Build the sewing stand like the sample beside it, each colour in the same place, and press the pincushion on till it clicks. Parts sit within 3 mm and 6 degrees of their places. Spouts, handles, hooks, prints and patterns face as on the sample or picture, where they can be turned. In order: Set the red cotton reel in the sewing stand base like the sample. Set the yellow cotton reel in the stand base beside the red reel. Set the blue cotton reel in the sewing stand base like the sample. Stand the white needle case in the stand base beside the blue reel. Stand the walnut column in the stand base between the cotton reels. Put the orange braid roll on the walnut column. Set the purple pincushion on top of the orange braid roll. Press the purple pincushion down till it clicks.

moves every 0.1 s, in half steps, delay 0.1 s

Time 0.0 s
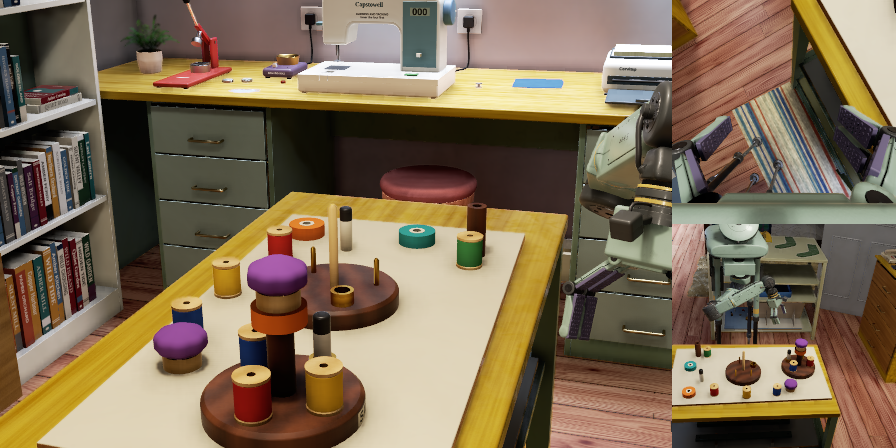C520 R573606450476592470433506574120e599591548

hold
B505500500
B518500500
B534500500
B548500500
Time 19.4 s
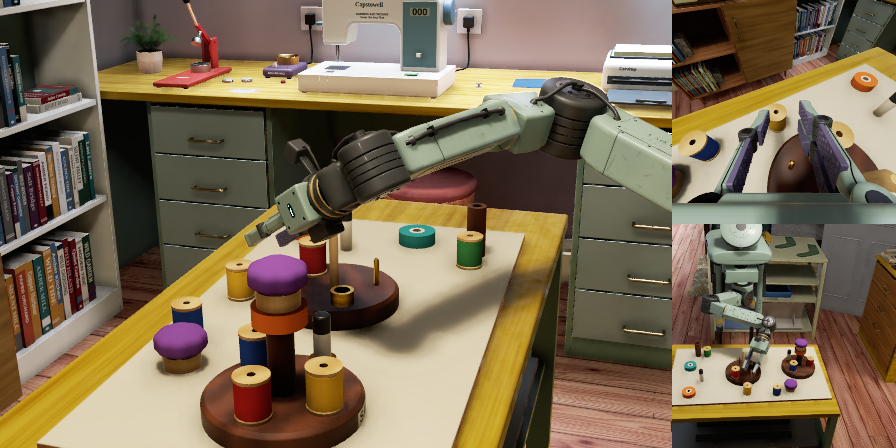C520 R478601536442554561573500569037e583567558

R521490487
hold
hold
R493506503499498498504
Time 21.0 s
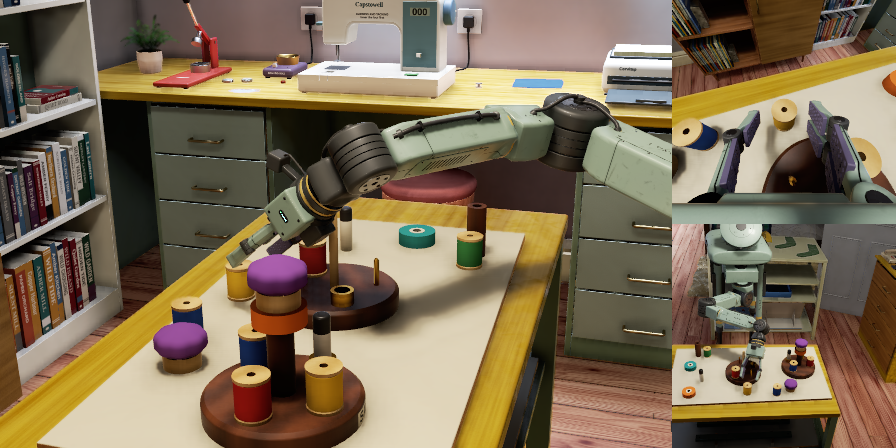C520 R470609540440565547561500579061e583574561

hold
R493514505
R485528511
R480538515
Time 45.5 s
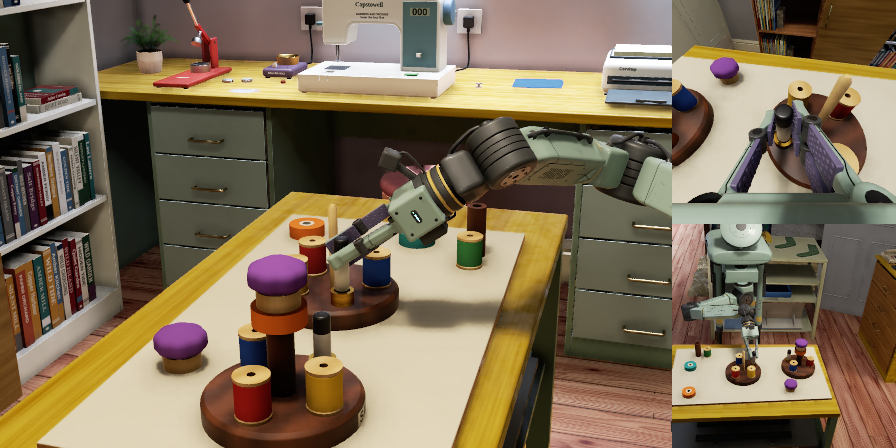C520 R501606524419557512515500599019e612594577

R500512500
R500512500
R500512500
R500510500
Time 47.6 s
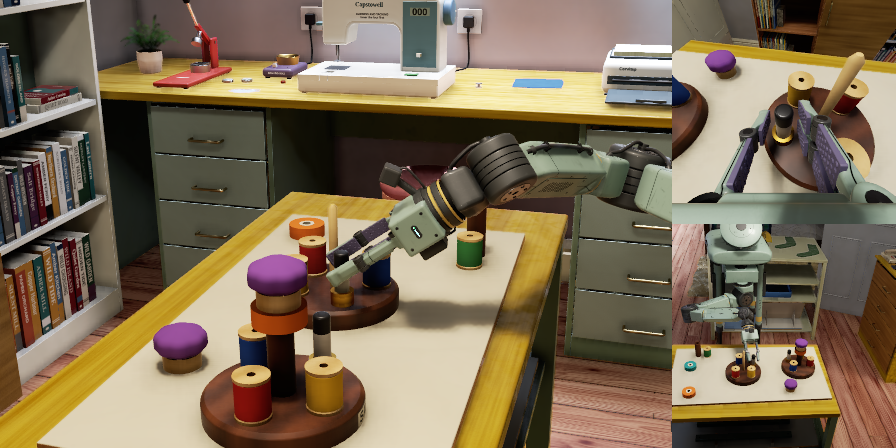C520 R501610524419557512515500599035e613597578

R521486498
R540472497
R560458494
R574450500499504498505
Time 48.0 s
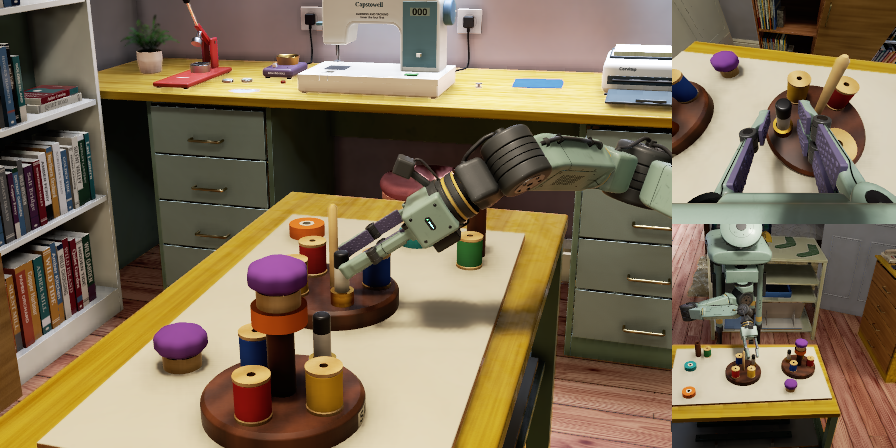C520 R508604523419557512515500599035e618595579

R579450517499516498500
R573460535499528498509
R565472551499536498500
R555484559499540498504
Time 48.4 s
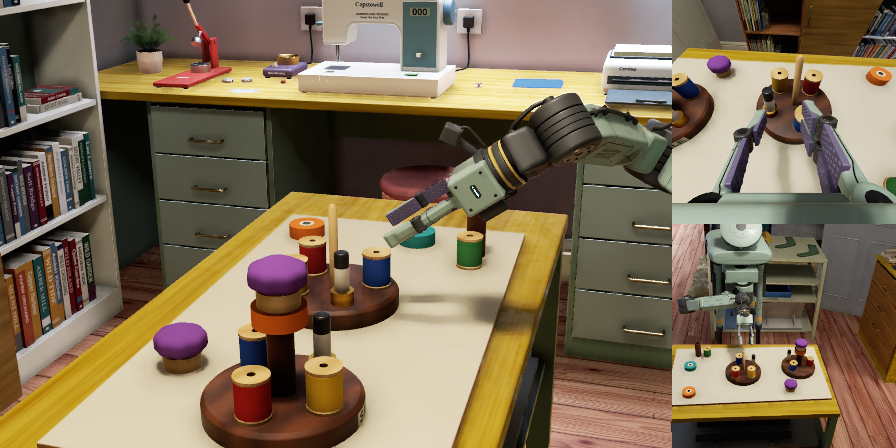C520 R524596529422558525531500595044e627588580

R549492562499540498500
R543494558501540497503
R543496556501540497500e518460497
R542498554499540498500e527440491
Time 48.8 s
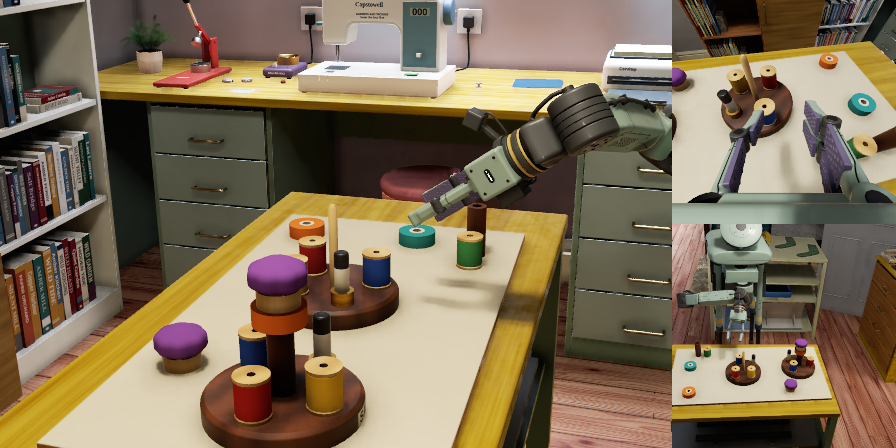C520 R533594541433558546556500583050e631582580

R542500554499540498500e540420486
R542500554499540498500e535420481
R543502556499540498500e526444485
R543502556500540500500
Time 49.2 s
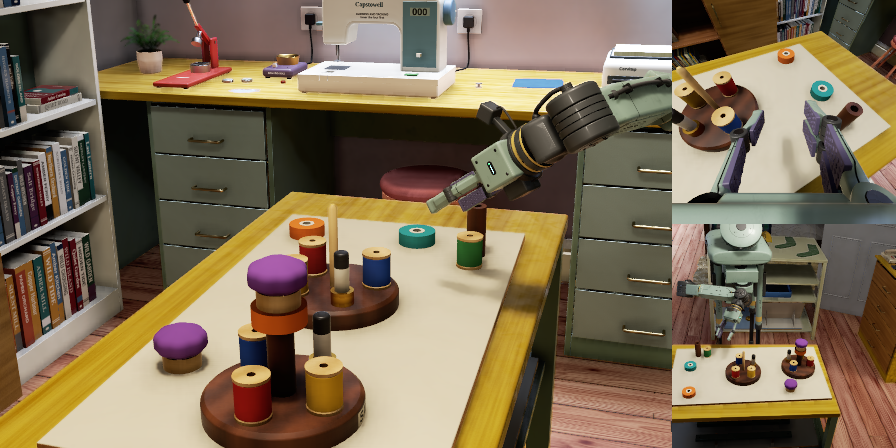C520 R542594552449559562577500563050e638568576

R545506555499538498500
R545508555499536498500e527464487
R542508554500532500500e534456482
R538510549500528500500e530472488
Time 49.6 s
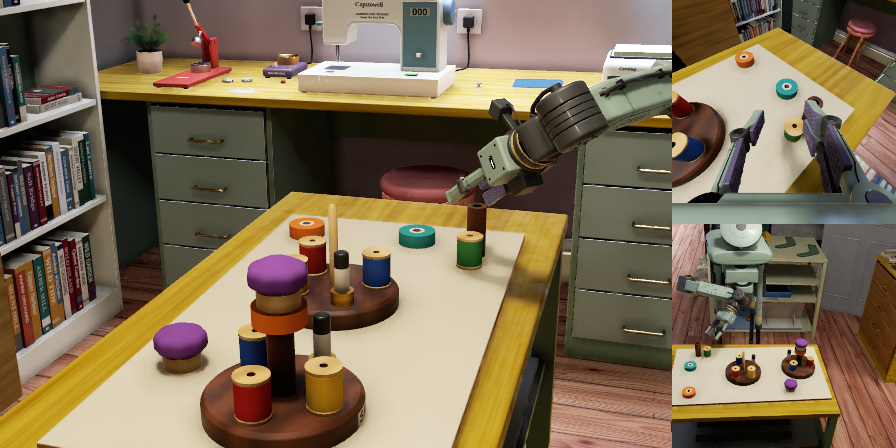C520 R551596564467560573591500541050e644561574

R531512539497520499500
R525514535499516498500
R517514525500510500500
R508514518500506500500
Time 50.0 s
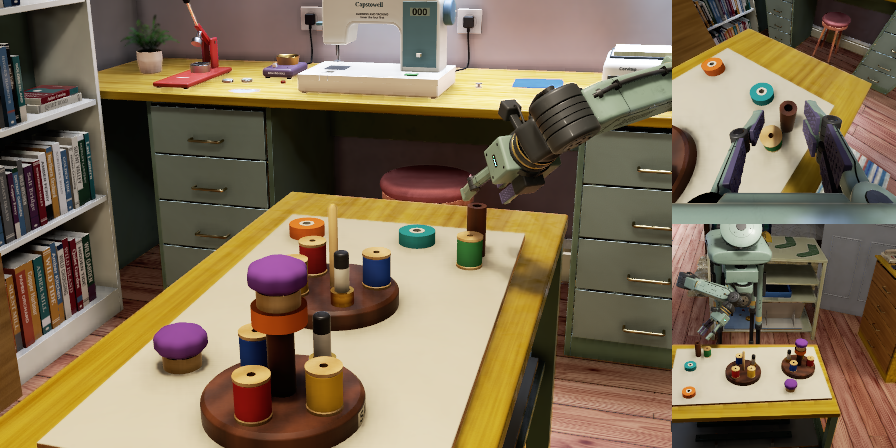C520 R557599572476560576595500530050e648562574

R501512513
R499508507
hold
hold
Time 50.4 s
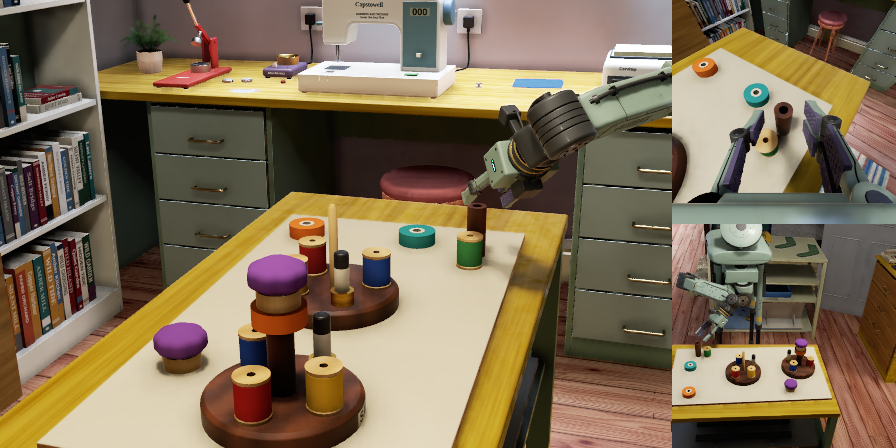C520 R557601573477560576596500529050e648563574

R500500500
hold
R499506503
R496518510
R492532518
R492540523
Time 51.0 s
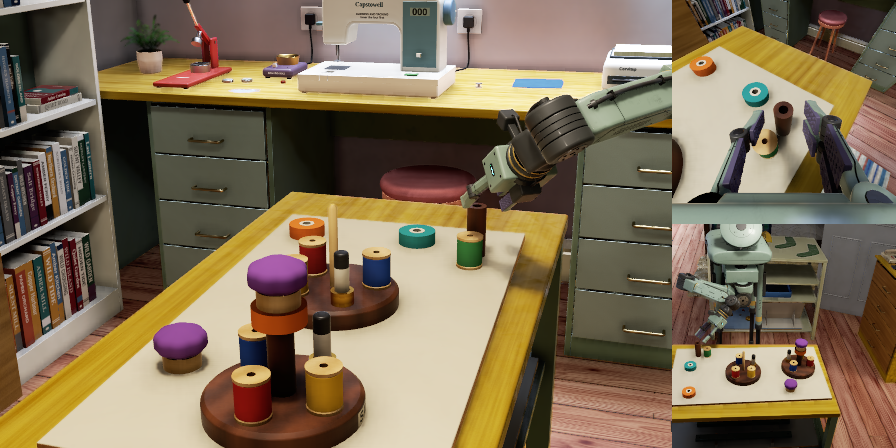C520 R556604575477560576596500529050e648565575

R492538523
R494528522
R494518518
R496510512
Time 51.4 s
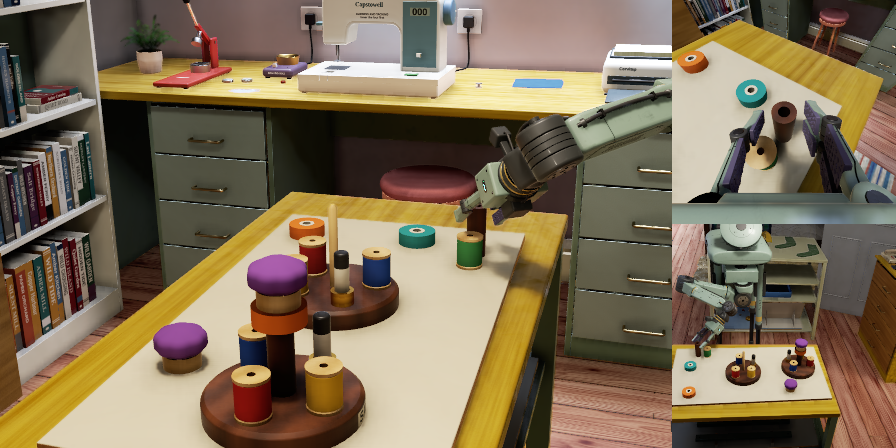C520 R555610580477560576596500529050e648568576

R499506507
R499502503
hold
R500500500500500500474
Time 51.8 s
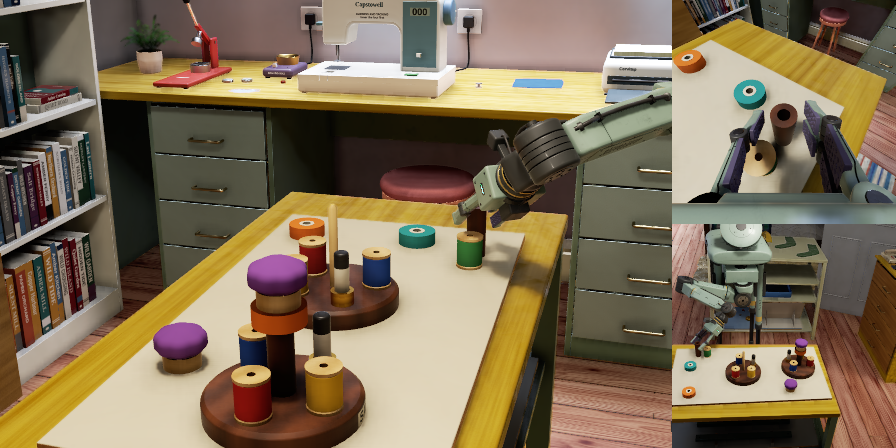C520 R554611581477560576596500529050e649568576

R500500500
hold
hold
hold
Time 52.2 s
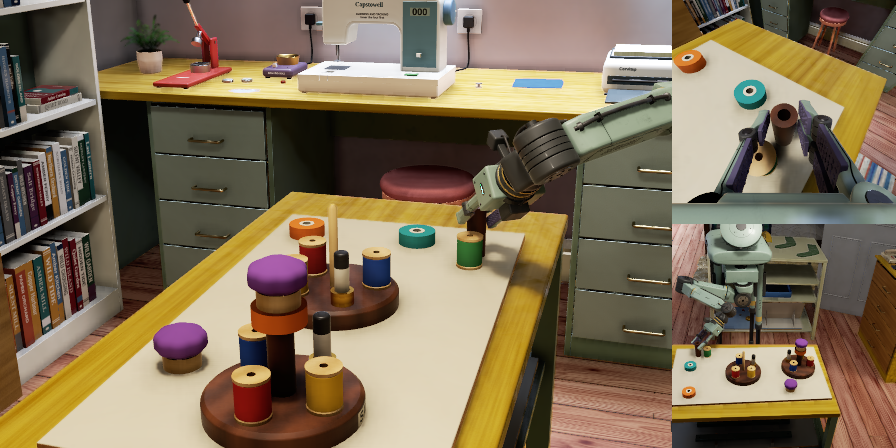C520 R554611581477560576596500529029e649568576

hold
hold
R500486500
R500468500
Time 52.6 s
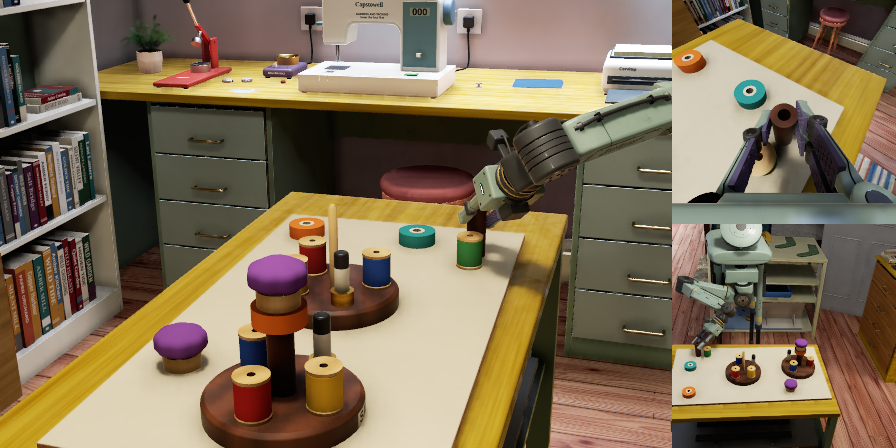C520 R554610581477560576596500529029e649568576

R497446497e502470490
R491430493500498500500
R474424480500488500500
R456426466500478500500
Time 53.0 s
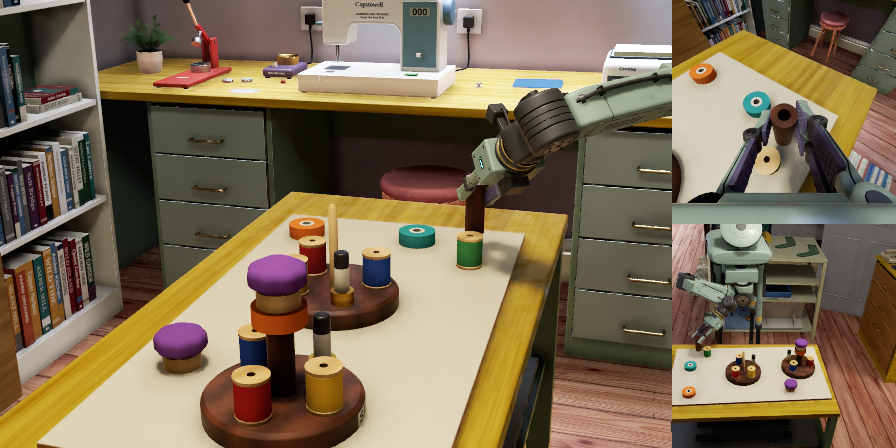C520 R552597579474561575595500532029e648562574

R440438455501468502500
R433452452501464502500
R432462450500462500500
R437470453500462500500
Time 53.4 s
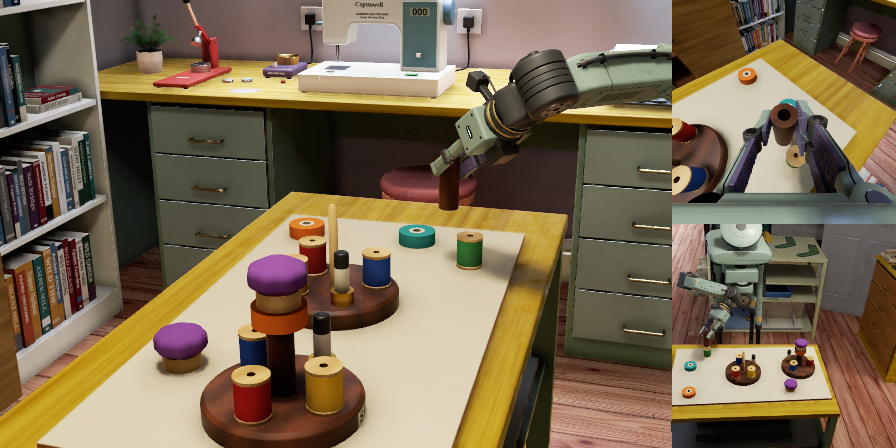C520 R539586569457561567584500554029e643560574

R437472453501460502500e479504502
R438474454501462502500
R440476455500462500500
R440478454500462500500
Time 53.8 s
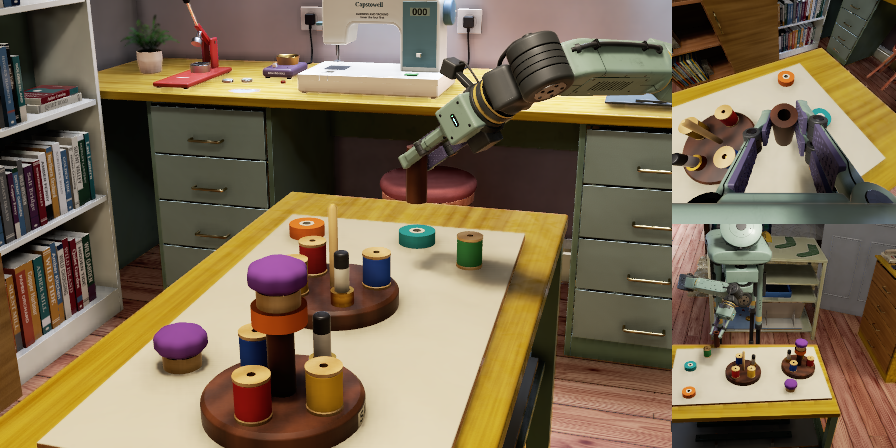C520 R526581559441560553566500575029e637562574

R440478454501462502500
R438476450501462502500
R439476452500464500500
R440476454500468500500e460502497
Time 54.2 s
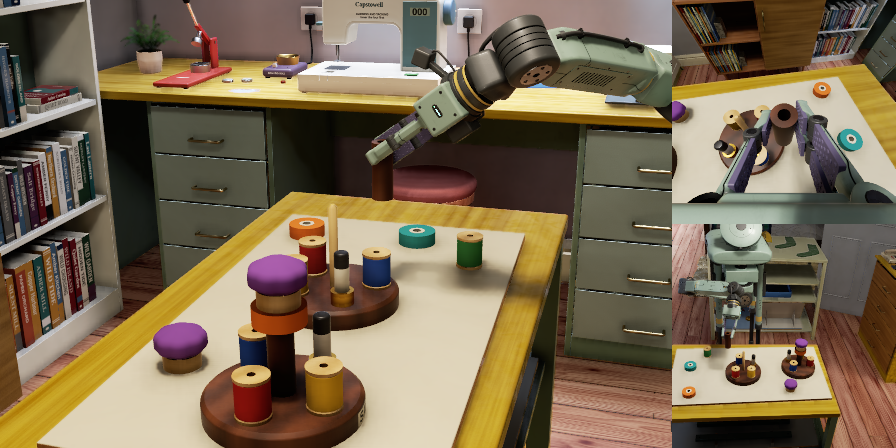C520 R513576549429560536544499590029e629564575

R446478458498472501500
R452480462499478503500
R458482467501484502500
R465488473500488500500
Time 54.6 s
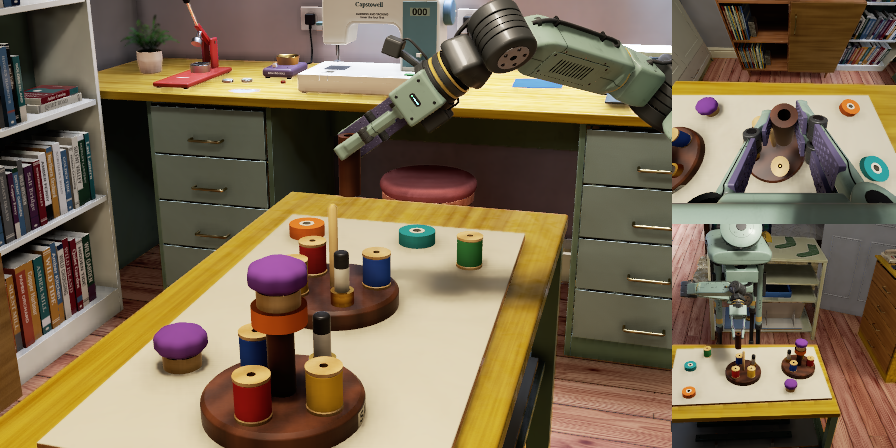C520 R502571541423560523529500596029e621564574

R474494480500492500500
R483500485500494500500
R491506493
R497508497
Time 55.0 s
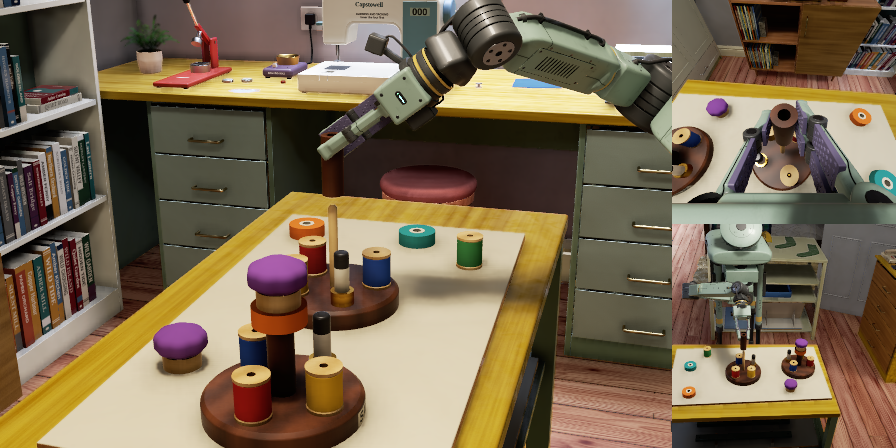C520 R498571538423560520524500597029e617564573

R500508500
hold
R500502500
hold
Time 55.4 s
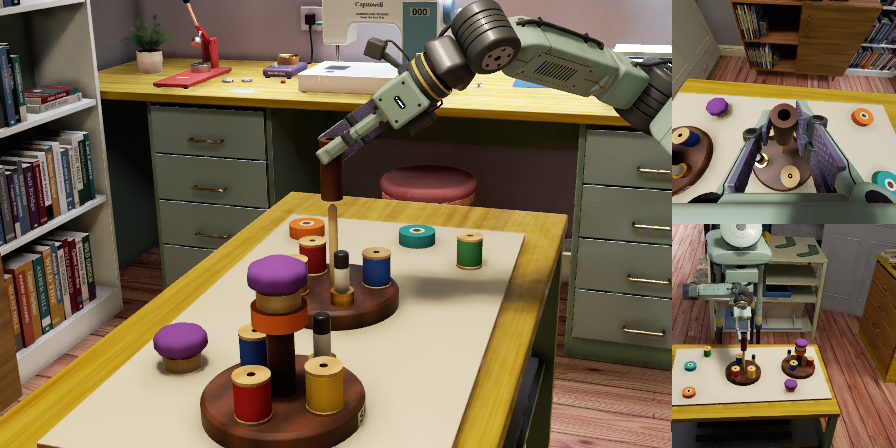C520 R498572538423560520524500597029e617565573

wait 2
R500506500
R500514500
R500518500
R500516500
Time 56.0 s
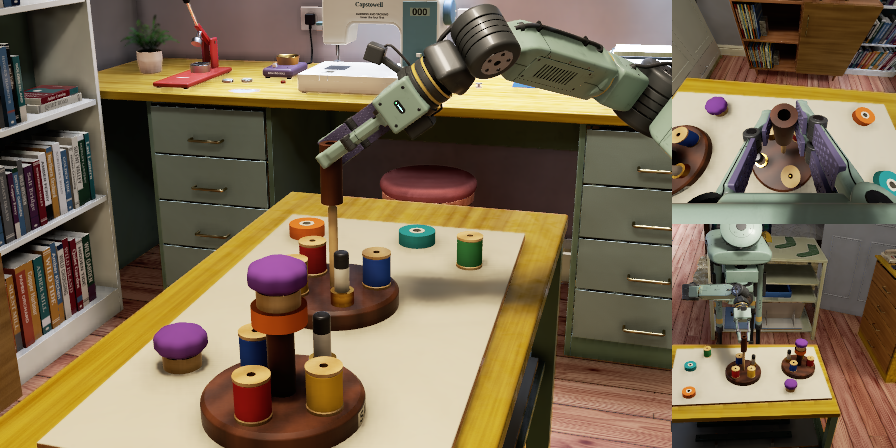C520 R498575538423560520524500597029e617566574

R500516500e505502502
R500520500
R500524500
R500532500
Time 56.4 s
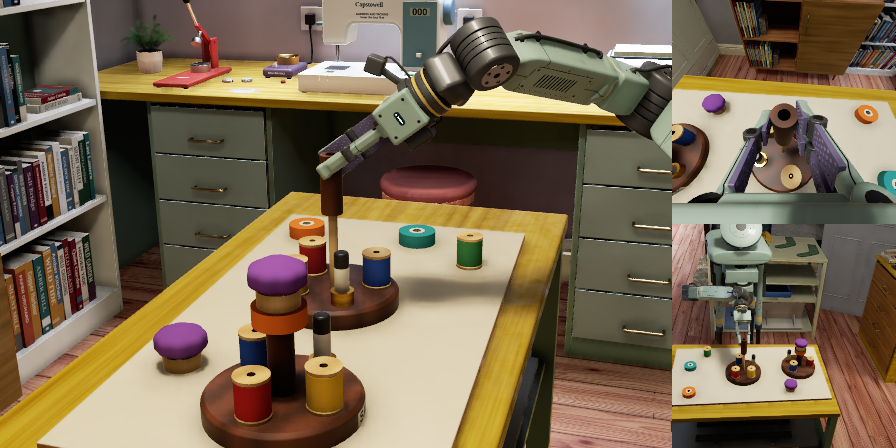C520 R498579538423560520524500597029e618567574

R500542500
R500550500
R502556499
R500556500
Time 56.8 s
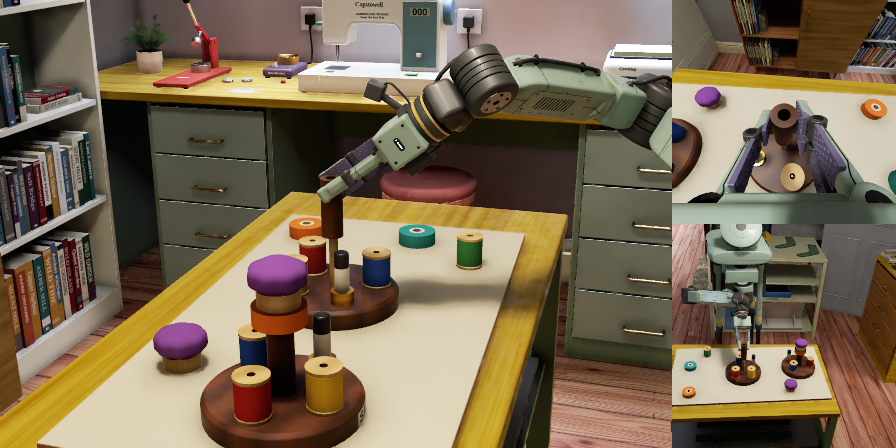C520 R498589538423560520525500597029e618573576

R500552500e505522507
R500550500e505522507
R502542499e504518505
R500532500
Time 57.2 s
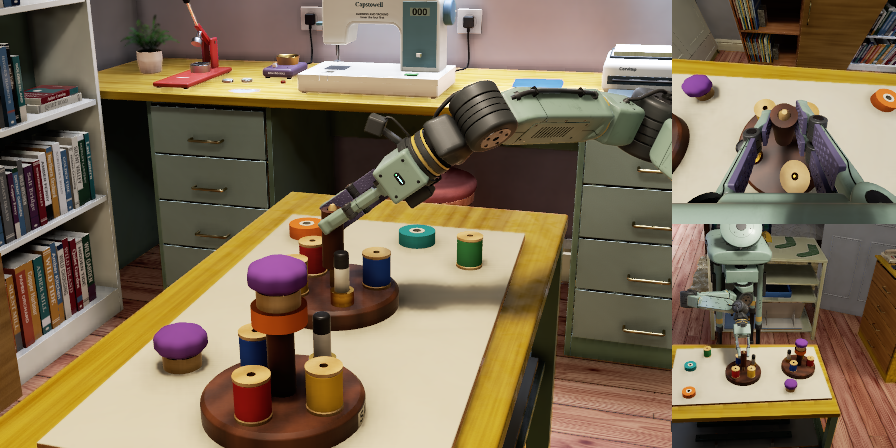C520 R498599538423560520524500597029e619577577

R500524500
R500520500
R500516500
R500512500
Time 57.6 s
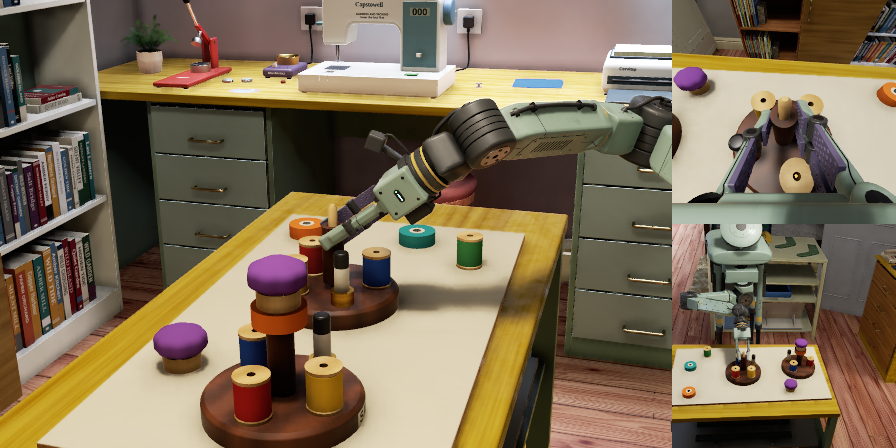C520 R498603538423560520524500597029e619580578

R500508500
R500506500
hold
hold
